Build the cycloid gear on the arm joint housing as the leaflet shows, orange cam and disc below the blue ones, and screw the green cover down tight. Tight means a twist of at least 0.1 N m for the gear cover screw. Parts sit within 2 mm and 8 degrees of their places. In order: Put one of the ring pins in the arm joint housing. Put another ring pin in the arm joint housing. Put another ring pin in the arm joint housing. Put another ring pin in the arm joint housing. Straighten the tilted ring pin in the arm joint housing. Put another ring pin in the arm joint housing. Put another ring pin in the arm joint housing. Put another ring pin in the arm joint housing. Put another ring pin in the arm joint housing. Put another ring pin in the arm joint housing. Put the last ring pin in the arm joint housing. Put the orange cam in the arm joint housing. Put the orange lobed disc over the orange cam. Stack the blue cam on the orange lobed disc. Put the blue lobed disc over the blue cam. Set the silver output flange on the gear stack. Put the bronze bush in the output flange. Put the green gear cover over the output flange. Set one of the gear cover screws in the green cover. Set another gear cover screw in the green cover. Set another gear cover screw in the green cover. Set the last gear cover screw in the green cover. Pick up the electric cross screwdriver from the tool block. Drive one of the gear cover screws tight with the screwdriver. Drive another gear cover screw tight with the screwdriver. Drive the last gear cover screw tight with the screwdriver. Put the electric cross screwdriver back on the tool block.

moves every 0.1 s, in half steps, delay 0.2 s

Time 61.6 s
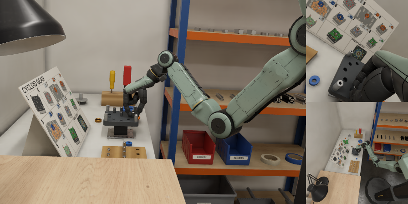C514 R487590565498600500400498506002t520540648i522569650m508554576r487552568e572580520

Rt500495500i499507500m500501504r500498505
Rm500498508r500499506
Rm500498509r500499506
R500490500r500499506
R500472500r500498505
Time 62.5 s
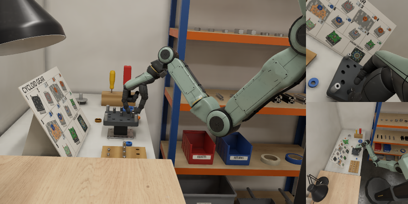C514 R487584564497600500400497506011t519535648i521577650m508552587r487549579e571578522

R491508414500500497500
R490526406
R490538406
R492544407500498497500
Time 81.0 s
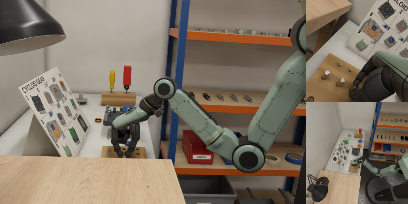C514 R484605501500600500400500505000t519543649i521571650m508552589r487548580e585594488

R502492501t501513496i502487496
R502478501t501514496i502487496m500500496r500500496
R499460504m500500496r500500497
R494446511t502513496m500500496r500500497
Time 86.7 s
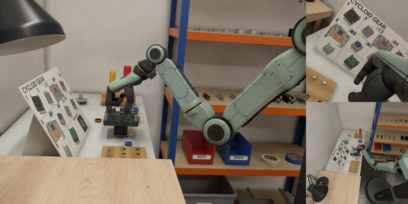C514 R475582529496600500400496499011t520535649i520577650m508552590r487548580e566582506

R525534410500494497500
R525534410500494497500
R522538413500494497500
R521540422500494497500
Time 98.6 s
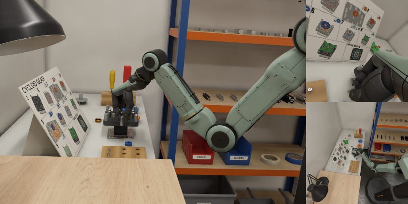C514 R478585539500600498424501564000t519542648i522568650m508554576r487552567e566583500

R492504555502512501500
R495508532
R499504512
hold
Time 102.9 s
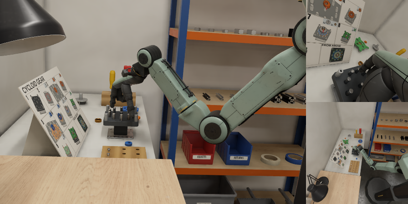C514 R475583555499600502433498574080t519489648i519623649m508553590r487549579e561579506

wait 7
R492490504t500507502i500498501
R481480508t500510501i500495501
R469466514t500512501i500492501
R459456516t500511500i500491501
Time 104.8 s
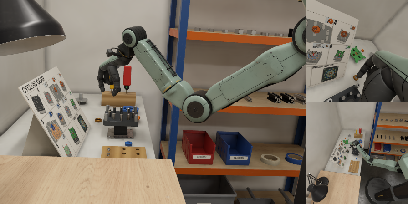C514 R461567561499600502433498574038t521518638i520597645m508553590r487549579e546563512

Ri501497497
Rt500502499i500499501m500500499
Rt499497501i500500499m500499500 B504500500
Rt500501500i500499499 B510500500
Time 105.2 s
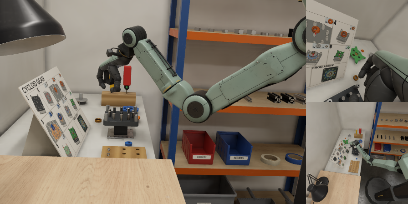C514 R461567561499600502433498574027t522525629i522589631m508553590r487549579e546564512

Rt500503499i501494498m500500499r500500499 B518500500
Rt500499499i500499500m500501500r500500501 B525500500
Rt500501500i500499500 B532500500
Rt500500501i499502500m500500501r500500501 B539500500
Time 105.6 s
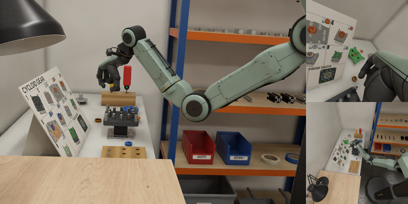C514 R460567565499600502433497574025t522525629i522586630m508552589r487549579e545564517

Rt500501500i500501500 B545500500
B549500500
B553500500
B557500499
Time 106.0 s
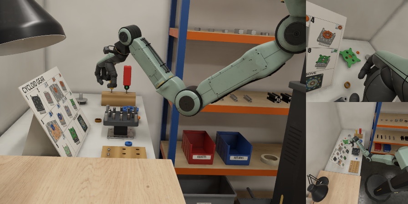C514 R454567581499600502433498575025t522526629i522586630m508553590r487549580e540564533

B560500499
B561500499
B562500499
B562500499
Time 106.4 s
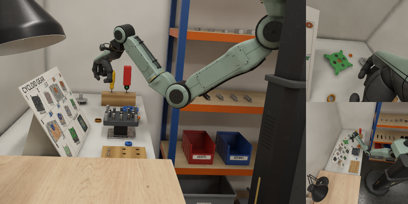C514 R447567605499600502434498575025t522526629i522587630m508553590r487549580e532564557

B560500499
B557500500
B554500500
B550500499
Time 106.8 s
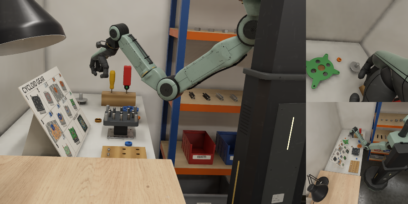C514 R438567632499600502434498575025t522526629i522587630m508553590r487549580e524564583

B545500499
B539500500
B532500500
B526500500
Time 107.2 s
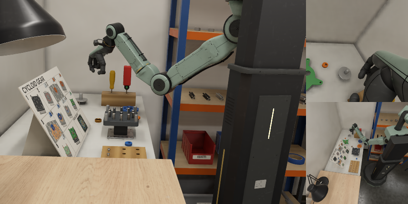C514 R431567654499600502434498575025t522526629i522587630m508553590r487549580e517564604

B518500500
B511500500
B504500501
B500500510
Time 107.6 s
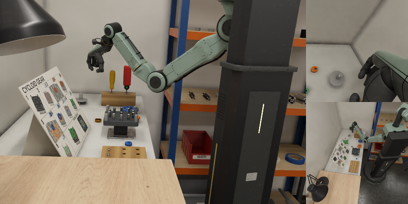C514 R427567665499600502434498575025t522526629i522587630m508553590r487549580e513564615

B499500524
R498500496 B500500538
B500500547
R498500499 B500500551
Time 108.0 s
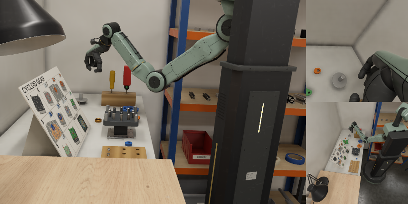C514 R424567660499600502431498573025t522526629i522587630m508553590r487549580e511564614

R501498498 B500500550
B500500543
B500500532
B500500518
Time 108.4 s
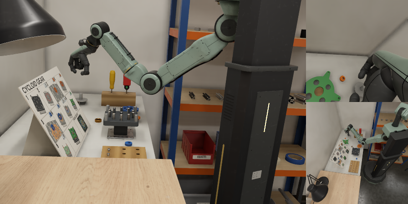C514 R411567634499600502421498561025t522526629i522587630m508553590r487549580e504563601

R501500506
hold
hold
hold
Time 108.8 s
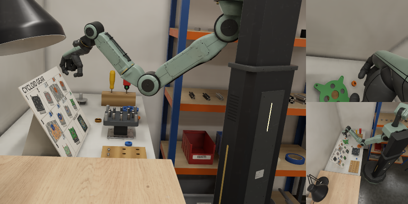C514 R407567622499600502417498556025t522526629i522587630m508553590r487549580e502564596

hold
R494514511
R486530524500502500500
R478548541500506500500
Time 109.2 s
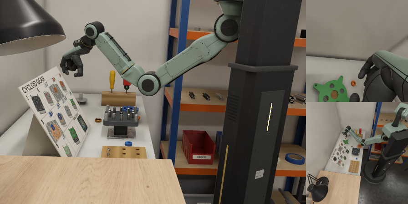C514 R407567623498600502417498556025t522526629i522587630m508553590r487549580e502563596

R469562552500508500500
R466570560498510499500
R465572561499512502500
R465574561500512503500
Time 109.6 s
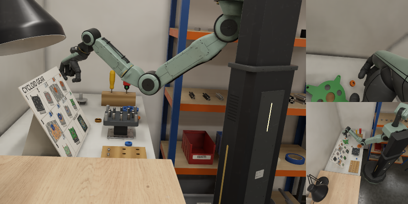C514 R403577631499600502420499559025t522526629i522587630m508553590r487549580e503563599

R466572560502512501500
R468564554502510501500
R470560551500508503500
R475552541500506503500
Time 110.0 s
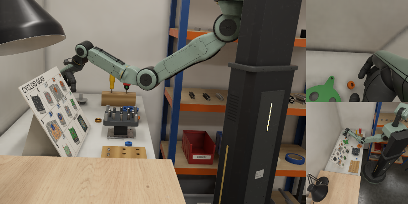C514 R395593645501600500425500566025t522526629i522587630m508553590r487549580e500558604

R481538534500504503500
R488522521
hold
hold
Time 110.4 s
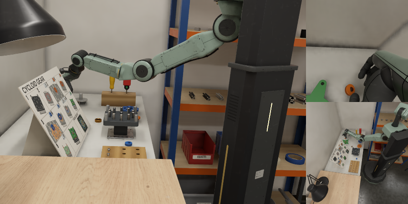C514 R389605654501600500428501570025t522526629i522587630m508553590r487549580e495550609

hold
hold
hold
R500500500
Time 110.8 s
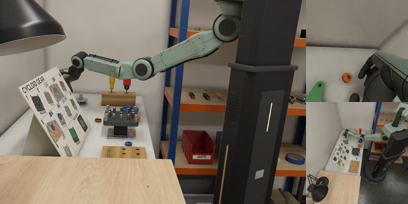C514 R389606655500600500428500570025t522526629i522587630m508553590r487549580e495549610

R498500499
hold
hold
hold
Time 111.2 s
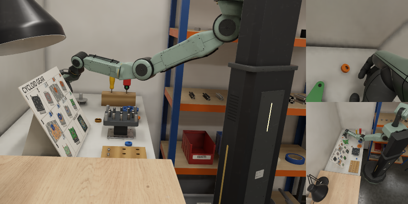C514 R389606655500600500428500570025t522526629i522587630m508553590r487549580e495549610

R490484503498500503500
R480466502492498507500
R473448505484496513500
R468438508480496520500
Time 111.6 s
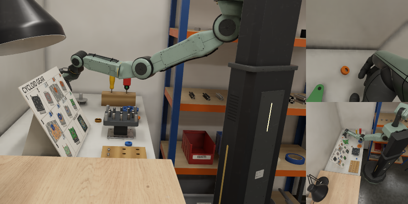C514 R387604655498600499428499570025t522526629i522587630m508553590r487549580e495548610

R465432508476494524500
R464434507473494525500
R465436508473494522500
R465436506476494521500
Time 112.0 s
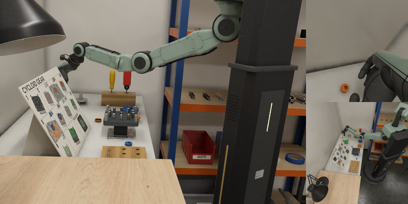C514 R379590655484597483425499567025t522526629i522587630m508553590r487549580e493543615

R471446505483496515500
R478458503491498508500
R486476502
hold
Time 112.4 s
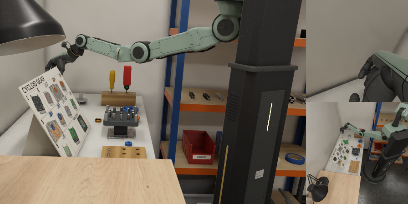C514 R371577656473591468423500564025t522526629i522587630m508553590r487549580e491532622

hold
hold
hold
R500508500e500510500
